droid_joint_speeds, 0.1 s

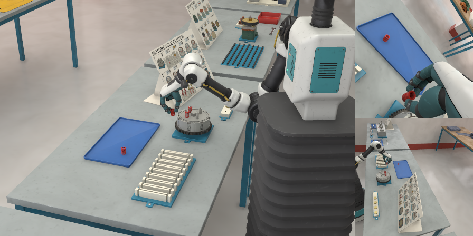R joints 12 6 113 -7 -97 7, 445 -299 160, -16 -11 -98, 97 -22 -13, 11, tips 15 33 124, 24 60 125, 6 58 125, -10 43 56, -22 41 51. Torso joints 449. Base. Camera 517 1468 1054, -5 -88 -47, -100 5 1

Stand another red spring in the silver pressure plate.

[-1.09, 1.00, 0.91, 0.58, 0.28, 1.63, 1.00, 0.000, 0.000, 0.000, 0.000, 0.000, 0.000, 0.000, 0.000, 0.000, 0.000, 0.000, 0.000, 0.000, 0.000, 0.000, 0.000, 0.000, 0.000, 0.00]
